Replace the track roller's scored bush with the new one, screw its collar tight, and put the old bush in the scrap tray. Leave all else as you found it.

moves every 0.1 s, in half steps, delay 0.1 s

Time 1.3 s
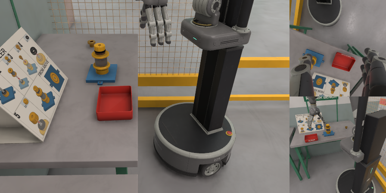C536 R505589475500600500536500407152t500408676i530590678m500590678r470590678e560494554

hold
Ri500503499r500503499
Ri500513494r500513494
Ri500520490r500520490
Ri500528483r500528483
Ri500522485r500522485
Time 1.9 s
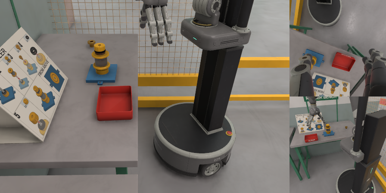C536 R505589475500600500536500407152t500408676i530605671m500590678r470605671e560494554

Ri500512491r500512491
Ri500506494r500506494
hold
Rt500501500m500499500
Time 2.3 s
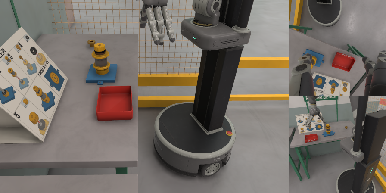C536 R505589475500600500536500407152t500407676i530622660m500590678r470622660e560494554

R489500507500506500500t500509500m500491500
R474502515500514500500t500512500m500488500
R464504522500530500500t500511500m500489500
R462504524500548500500t500509499m500490499
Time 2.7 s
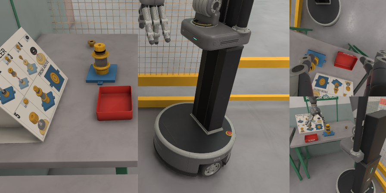C536 R503589477500600500532500405144t500415677i530619662m500582679r470619662e559494554

R464504522500566500500t500507499m500489499
R462504524500582500500t500507499m500489499
R461504522500590500500t500507500m500488500
R462504521500590500500t500507500m500487500
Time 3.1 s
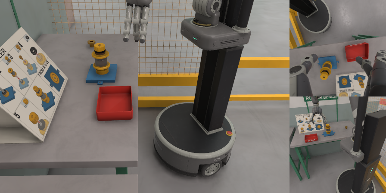C536 R493590482500600500474500403118t500426676i530619662m500567678r470619662e557495554

R464504522500590500500t500508500m500487500
R462504524500592500500t500509500m500488500
R462504524500592500500t500509500m500488500
R462504524500592500500t500509500m500495500
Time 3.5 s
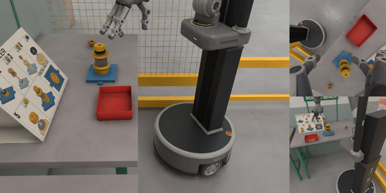C536 R485591487501600500417501444094t500434676i530619662m500552678r470619662e554496552

R464504522500592503500t500509500m500495500
R464506522502590501500t500510500m500496500
R462506521500590500500t500510500
R461506522499590502500t500510500
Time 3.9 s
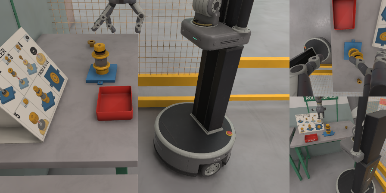C536 R477592492501600500401500512078t500444676i530619662m500545678r470619662e552497551

R462504524499592502500t500502500m500496500
R464504522500592500500t500508499i500503498m500483497r500503498
R462506521500592500500t500501500i500506495m500499500r500506495
R461508522500592500500t500511499i500503497m500490499r500503497
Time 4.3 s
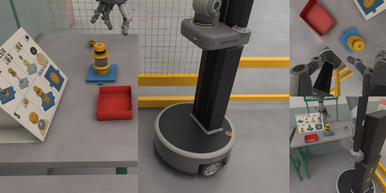C536 R468593497501600500433500574061t500451676i530620661m500535677r470620661e549498549

R462506524502590501500t500502500i500503497m500509501r500503497
R464506522502590501500m500507501
R464508522499590502500
R462508524499592502500
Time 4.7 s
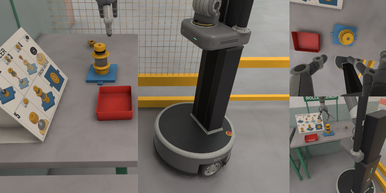C536 R460595502500600500497500600063t500455676i530624657m500541678r470624657e545501546

R462508524500592500500
R462508521500590500500
R464512522502582501500
R464512522502570501500
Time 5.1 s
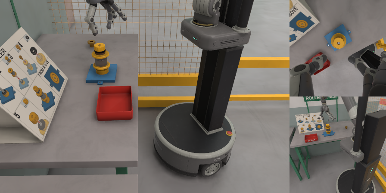C536 R451596507500600500563500578065t500455676i530624657m500543678r470624657e541504542

R468516520500552500500
R473522517500532500500
R483518512500516500500
R492508504
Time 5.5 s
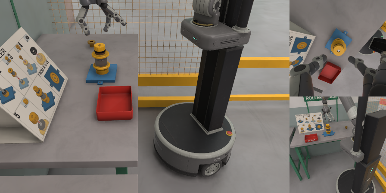C536 R445601511501600500586499552065t500455676i530624657m500543678r470624657e536508539

R499500502500500503500
hold
hold
hold
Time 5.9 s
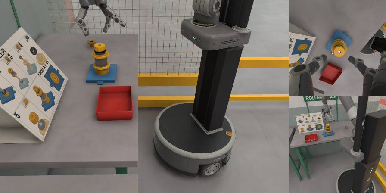C536 R444601511500600500586500551065t500455676i530624657m500543678r470624657e536508538

hold
hold
R500500500
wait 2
R503504500500502500500t500501500m500499500
R508518499500510500500t500502500m500497500
R514534499500520500500t500506499i500496504m500490498r500496504
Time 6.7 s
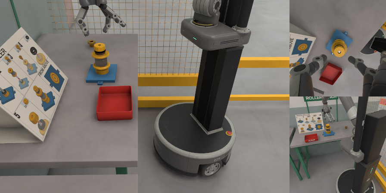C536 R444601511500600500586500550065t500455676i530624657m500543678r470624657e536508538

R511546499500520500500t500502500i500500501m500496500r500500501
R506552499500516500500i500501499m500501500r500501499
R500548500
R500542500500504500500
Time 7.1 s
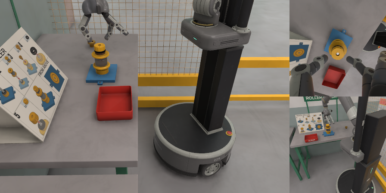C536 R446611511500600500592500538057t500458675i530623658m500538678r470623658e536509536

R502532501i500503497r500503497
R502522501t500499500
R500510500
hold
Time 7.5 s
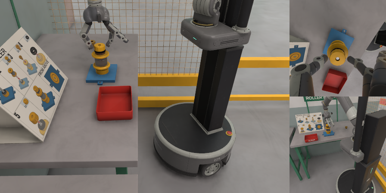C536 R446618511500600500593500536060t500457676i530622659m500541678r470622659e534511535

hold
Rt500504500i500503497m500496500r500503497
Rt500512500m500488500
hold
Rt500501500i500503497m500499500r500503497
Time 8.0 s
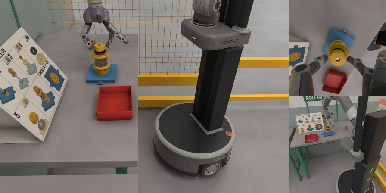C536 R446619511500600500593500536054t500460676i530622660m500537678r470622660e534511534

Rt500504499i500502498m500491498r500502498
Rt500513496i500498501m500477493r500498501
Rt500522493i500495504m500465487r500495504
Ri500493505m500467488r500493505
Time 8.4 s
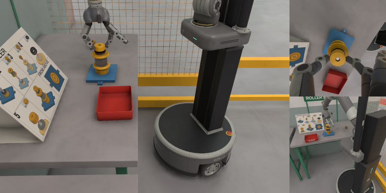C536 R446619511500600500593500536047t500463676i530619662m500533678r470619662e534511534

Rt500524493i500495504m500465487r500495504
Ri500497502r500497502
Ri500499500r500499500
Rt500523493i500499501r500499501
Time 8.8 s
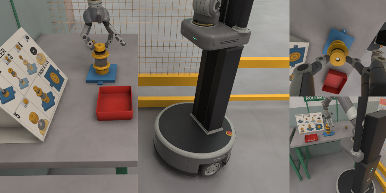C536 R446619511500600500593500536045t500465675i530609669m500533677r470609669e534511534

Ri500496502r500496502
R500498500500492500500i500494503r500494503
R500498500500454500500i500496502r500496502
R500498500500414500500i500495503r500495503
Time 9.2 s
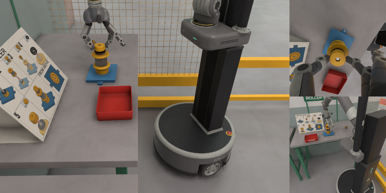C536 R446619511500600500592500538045t500465675i530605672m500533677r470605672e534511535

R500498500500396500500i500494503r500494503
R500498500498394499500
R500498500498396499500
R500498500499394502500i500497501r500497501
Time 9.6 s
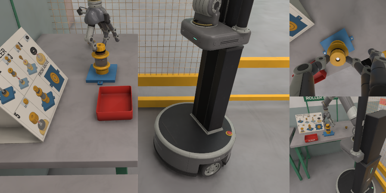C536 R446619511500600500543500590045t500465675i530598675m500533677r470598675e532510540

R500498500499394502500e489496532
R500498500500396500500
R498498499500396500500
R498498499500394500500
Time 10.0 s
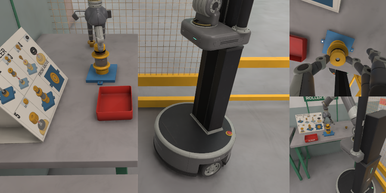C536 R446619511500600500464500593045t500465675i530595676m500533677r470596676e530509546

R498498499498394499500
R498498499498396499500
R500498497500396500500
R501498498500394500500
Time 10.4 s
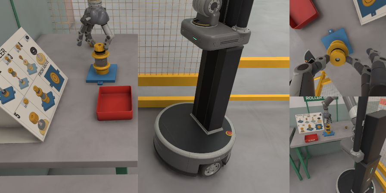C536 R446619511500600500407500538045t500465675i530595676m500533677r470595676e527509551

R501498498498394499500
R501498498498396499500
R501498498500398500500
R501498498500400500500
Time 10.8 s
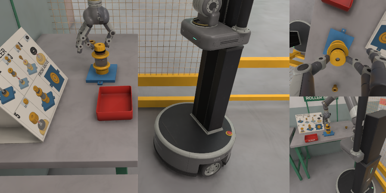C536 R446618511500600500409500458045t500465675i530595676m500533678r470595676e525509555

R501498498500400500500
R501498498501400498500
R501500498501400498500e485506524
R501500498500400500500
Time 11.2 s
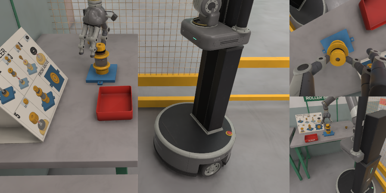C536 R446618511500600500465500407045t500465675i530595676m500533677r470595676e523510559

R503498500500400500500
R503498500500400500500
R503500500501400498500t500513497m500480494r500499500
R503498500501400498500t500501500m500498500r500499500
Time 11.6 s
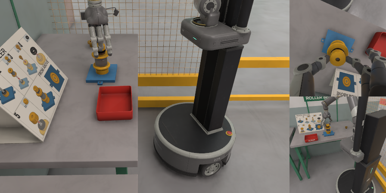C536 R446618511500600500540500408045t500464675i530595676m500533677r470595676e521511565

R503500500500420500500t500499500m500501500r500501500
R502500501500494500500t500498500m500503500r500501500
R502500501500568500500t500497500m500503500
R498500499500598500500t500495500i500507497m500506500r500506497
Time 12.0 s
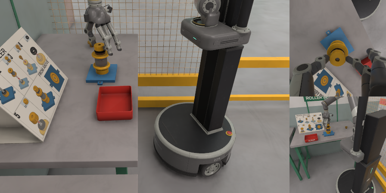C536 R446618511500600500577500436050t500462676i530595676m500535678r470596676e519512567

R500500500500602500500t500494500i500517491m500505500r500517490
R500498500500600500500t500496500i500522486r500519489
R502500501500600500500t500498500i500519487r500518488
R500500500500600500500i500513490r500514490e507496485
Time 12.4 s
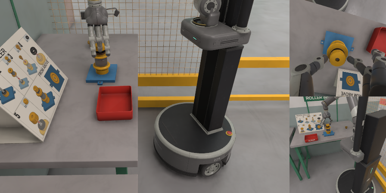C536 R446618511500600500511500401060t500457676i530610669m500540678r470609668e522511562

R499500502500600500500i500508494r500509492
R499498502500600500500i500504496r500506495
R501498498500600500500
R501500498500600500500i500502498
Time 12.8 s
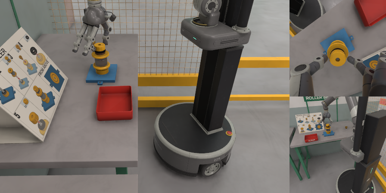C536 R446618511500600500438500422060t500457676i530623658m500540678r470623658e524510558

R502500501500602500500
R500500503500604500500
R500500500500604500500
R500500500500604500500
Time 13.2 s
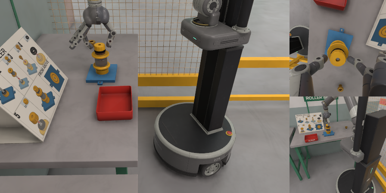C536 R446618511500600500401500490060t500457676i530622659m500540678r470625657e526509553

R500500500500604500500
R500500500500604500500
R500500500500604500500i500503497
R500500500500604500500
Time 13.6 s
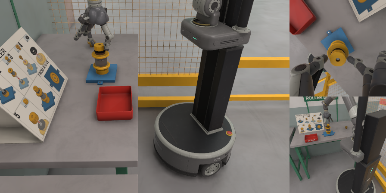C536 R446618511500600500424500565060t500457676i530623659m500540678r470625657e528509548

R500500500502604501500e508500484
R500500500502604501500
R500500500500604500500
R500500500500604500500
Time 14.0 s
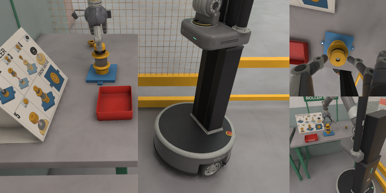C536 R446618511500600500495500600060t500457676i530622659m500540678r470625657e530509544

R500500500500604500500
R500500500500604500500t500507500i500503498m500493500
R500500500500606500500t500502500m500497500
R500500500500592500500t500501500m500499500
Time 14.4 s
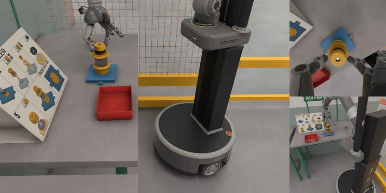C536 R446618511500600500569500572059t500458676i530623659m500539678r470625657e533510538

R500500500502550501500t500505500m500495500
Rt500505500m500495500
R500500500500500500500
Rt500505500m500501500
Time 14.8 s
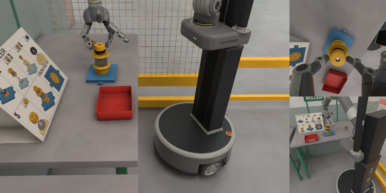C536 R446618511500600500593500536050t500462676i530624657m500535678r470625657e534510535

R500500500500486500500t500506499i500498502m500489498r500499501
R500500500500444500500t500515496i500493506m500475493r500495504
R502500501500408500500t500522493m500463487r500492506
R500498500500396500500t500522493i500492506r500493506
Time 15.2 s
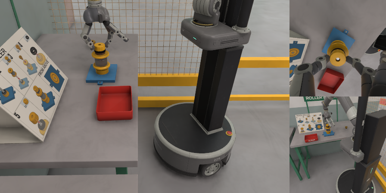C536 R446618511500600500585500553046t500464676i530623659m500534678r470623658e534510536

R500498500500396500500t500524492i500492506m500464486r500492506
R500498500500394500500t500523493i500492506r500492506
R500498500500394500500i500492505m500465487r500492506
R500498500500396500500i500492505r500492505
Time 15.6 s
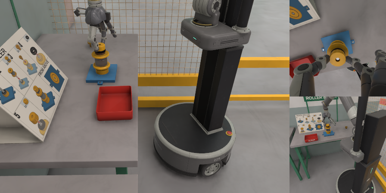C536 R446618511500600500520500598044t500465675i530613666m500533678r470613666e531509542

R500498500500396500500i500492505r500492505
R500498500498394499500i500492505r500495503e487500531
R498498499498394499500i500492505r500495503
R498498499500396500500
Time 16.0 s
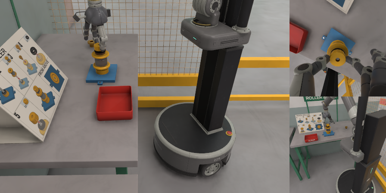C536 R446618511500600500442500582044t500465675i530603672m500533678r470605672e529509547

R501498498500396500500
R501498498498396499500
R501498498498394499500
R501498498500394500500
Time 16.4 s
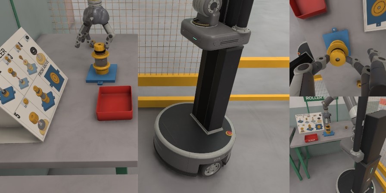C536 R446618511500600500401500514044t500465675i530598676m500533678r470601674e527509552

R501498498500396500500
R501498498498398499500
R501498498498400499500
R501498498500402500500
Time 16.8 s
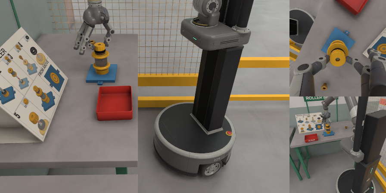C536 R446618511500600500421500438044t500465675i530598676m500533678r470601674e525510557

R501498498500400500500
R501498498500400500500
R501498498500400500500e485508524
R501498498500400500500
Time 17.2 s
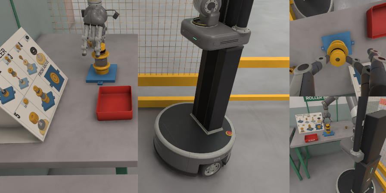C536 R446618511500600500487500401044t500465675i530598676m500533678r470601674e523510561

R503498500500400500500t500521494i500501499m500467488r500499500
R503498500500400500500t500510498m500484496
R503498500500400500500t500499500i500500501m500500501r500501500
R502500501500432500500t500499500i500500501m500502500r500501500
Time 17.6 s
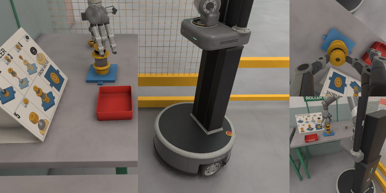C536 R446618511500600499560500420045t500465676i530598675m500533678r470600674e520512566

R500500500501512498500t500498500i500499501m500503500
R500500500501576498500t500497499i500501499m500503499
R501500498502600501500t500494500i500506496m500506500r500507495
R502500501502602501500t500493500i500517489m500505500r500515490
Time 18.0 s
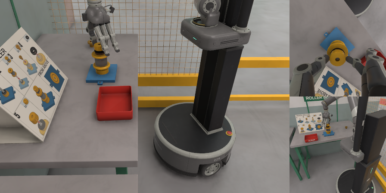C536 R446618511501600500561500421051t500461676i530595678m500536678r470601674e520512566

R502498501500600500500t500496500i500519488r500517488
R499500502500600500500t500499500i500525482r500514490
R500500500500600500500i500519486r500510492
R500500500500600500500
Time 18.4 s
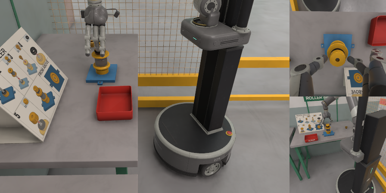C536 R446618511500600500488500401061t500456676i530610669m500540678r470618663e522511561

R500500500500600500500i500505496r500503497e507496488
R500500500500600500500i500504496r500503497
R499500502500600500500i500503497
R500500500500602500500r500505496
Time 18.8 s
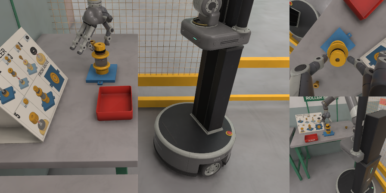C536 R446618511500600500421500438061t500457676i530622660m500541678r470621660e524510557

R500500500500604500500i500505496
R500500500500604500500r500503497
R502500501500604500500i500503497
R503498500500604500500
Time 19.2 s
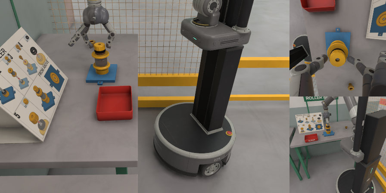C536 R446618511501600500401501514061t500457676i530624658m500541678r470625657e526509552

R501498498502604501500
R500500500502604501500
R500500500500606500500
R500500500500604500500
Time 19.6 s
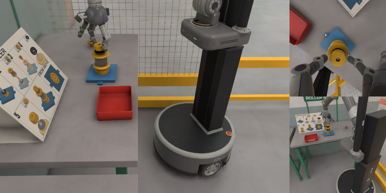C536 R446618511500600500442500581061t500457676i530625657m500541678r470625656e529509547

R500500500500604500500
R500500500500604500500
R500500500500604500500e508502484
R500500500502604501500m500499500
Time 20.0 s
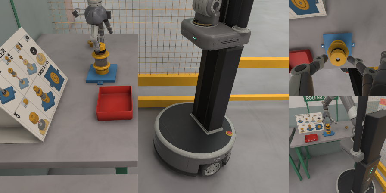C536 R446618511500600500520500598061t500457676i530625657m500541678r470625656e531509542

R500500500502604501500t500509500m500490500
R501500498500604500500t500503500i500499501m500495499r500499501
R500500500500584500500i500500501m500498500
R499500502500542500500t500505500m500495500
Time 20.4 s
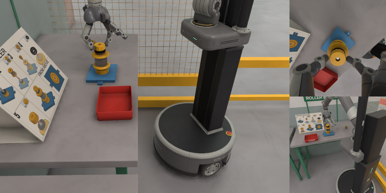C536 R447618511500600500585500553051t500461676i530625657m500535678r470625657e534510537

Rt500505500m500495500
Rm500499500
Rt500505499m500491498
R500500500500478500500t500513496i500497502m500478493r500494505
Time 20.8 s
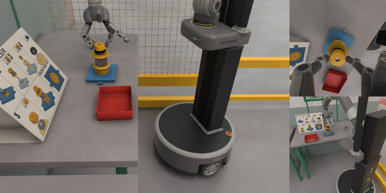C536 R446618511500600500593500537048t500463676i530624658m500534678r470624657e534510535

R500500500500436500500t500521493i500494505m500465487r500493506
R499500502500406500500t500523493i500491507m500465487r500492506
R500498500500396500500t500523493i500493505m500464487r500492506
R500498500500394500500i500495504r500492506
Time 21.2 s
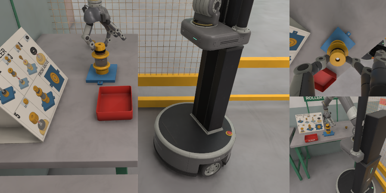C536 R447618511500600500570500572045t500465675i530615665m500533678r470618663e533510538

R500498500500394500500i500498501r500492505
R498498499500396500500r500492505
R498498499500396500500r500492505
R498498499497394500500i500496502r500492505
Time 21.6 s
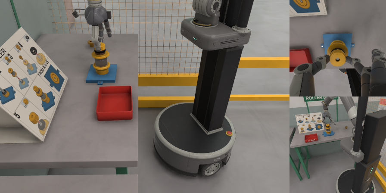C536 R447618511500600501496499600045t500465675i530608670m500533678r470608669e531509543

R498498499498394499500i500494504r500492505
R498498499500396500500e487500528
R500498497500396500500i500495503r500496502
R500498497498394499500i500499500r500499500
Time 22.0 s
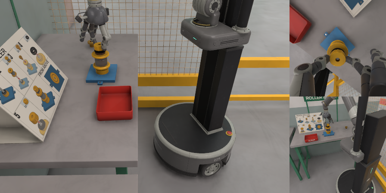C536 R446618511500600501424500565045t500465675i530604673m500533678r470599675e528509549

R500498497498394499500
R501498498498394499500i500499500r500499500
R501498498498396499500i500497501r500497501
R501498498500398500500i500496502
